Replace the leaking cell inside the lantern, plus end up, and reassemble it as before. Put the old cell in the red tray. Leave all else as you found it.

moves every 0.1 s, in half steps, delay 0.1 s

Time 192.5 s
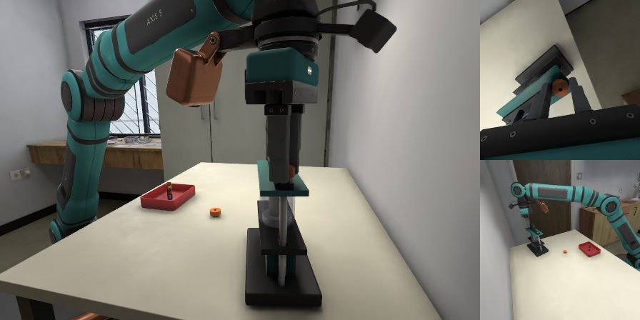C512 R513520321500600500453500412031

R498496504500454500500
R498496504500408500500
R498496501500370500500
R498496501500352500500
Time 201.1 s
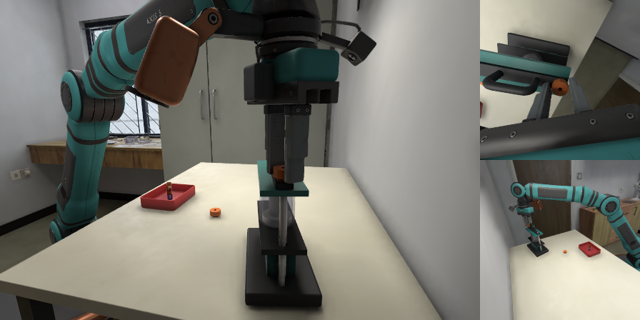C512 R513520321500600500548501412031

R498496504499344498500
R497496502499344498500
R497496502499344498500
R498498501500344500500
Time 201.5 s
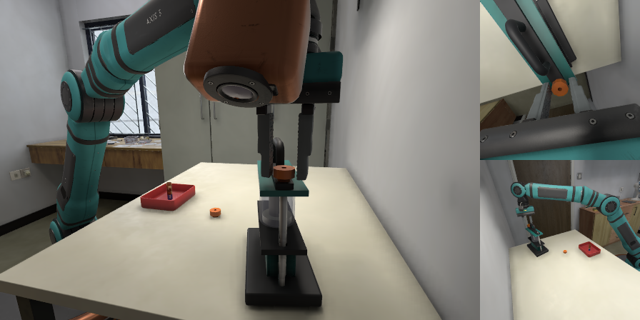C512 R513520321500600500599500487031

R499498503500344500500
R499498503500344500500
R499496503499344498500
R498496504499344498500
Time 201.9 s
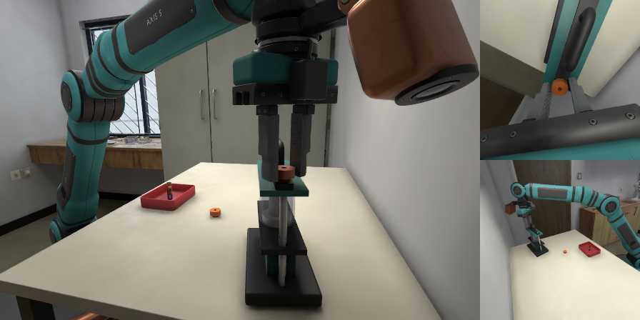C512 R513520321499600500576500565031

R498496504500344500500
R499496503500344500500
R499498503500344500500
R498498501502344499500
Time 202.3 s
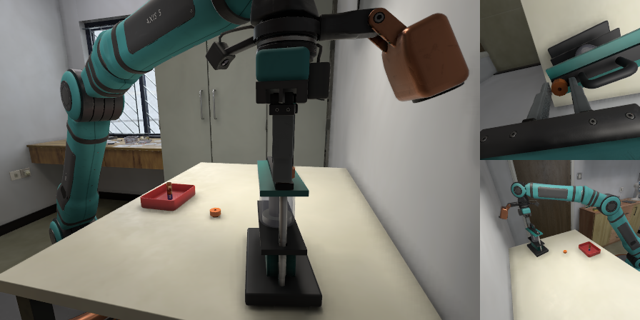C512 R513520321500600499503501600031

R498496501502344499500
R498496501501344502500
R499498503500344500500
R499498503500344500500
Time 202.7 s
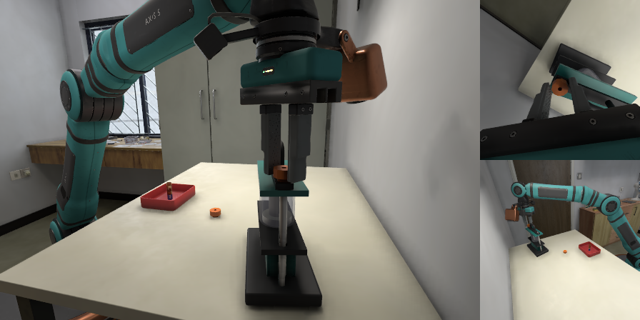C512 R513520321500600500428500569031

R498496504500344500500
R499496503500344500500
R499496503501344502500
R499498503499352503500
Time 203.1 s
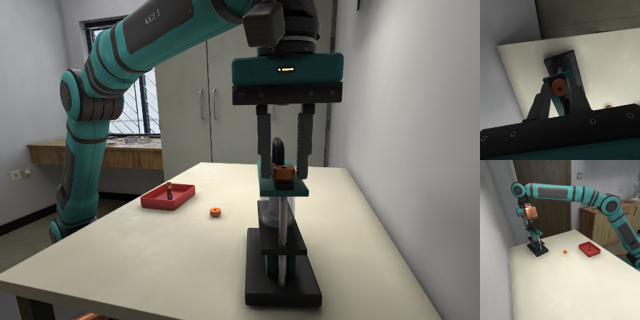C512 R513520321501600500400501493031

R499498503498390501500
hold
R498496504500474500500
hold
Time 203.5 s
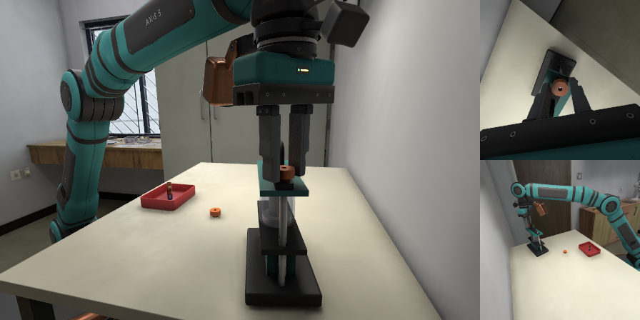C512 R513520321500600500420500440031

hold
hold
R499496503500500500486
hold
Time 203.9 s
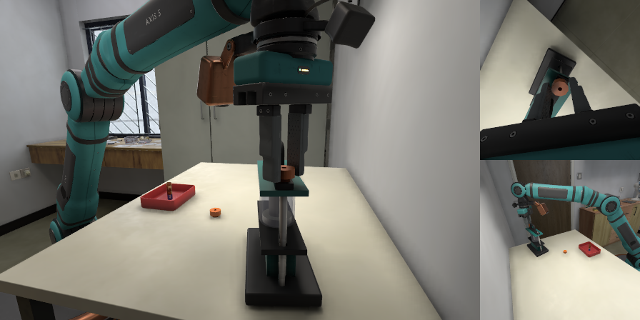C512 R513520321500600500421500439031

hold
hold
R499496503500508500500
R499496503500546500500
R499496503500590500500
